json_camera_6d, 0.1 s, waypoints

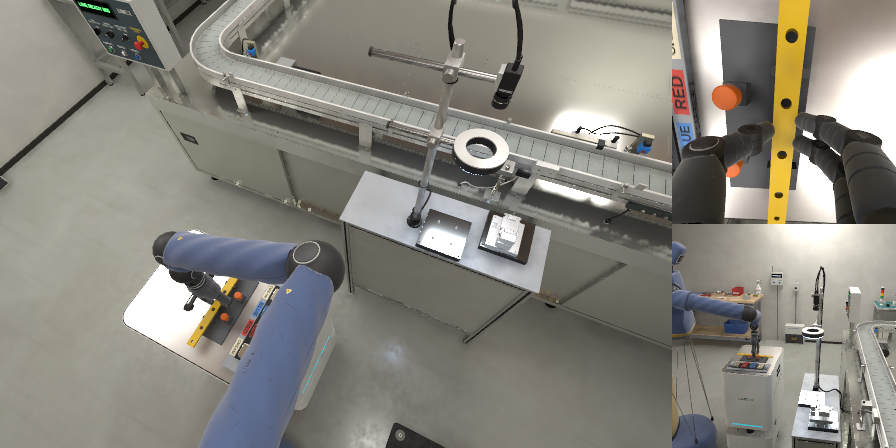R -404 260 1180, 6 51 86, -90 -33 26, 22, tips 0 -23 176, 15 22 177, -15 22 178. Base. Camera 1111, -7 -50 -86
{"arm": {"position": [-0.404, 0.260, 1.180], "rotation": [-0.422, 0.795, -0.436, -0.905, -0.335, 0.264], "gripper": 0.022, "thumb": [0.000, -0.023, 0.176], "index": [0.015, 0.022, 0.177], "middle": [-0.015, 0.022, 0.178]}, "base": [0.000, 0.000, 0.000]}

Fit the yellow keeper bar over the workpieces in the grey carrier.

{"arm": {"position": [-0.398, 0.242, 1.138], "rotation": [-0.422, 0.795, -0.436, -0.905, -0.335, 0.264], "gripper": 0.007, "thumb": [0.000, -0.002, 0.167], "index": [0.015, 0.006, 0.172], "middle": [-0.015, 0.004, 0.171]}, "base": [0.000, 0.000, 0.000]}
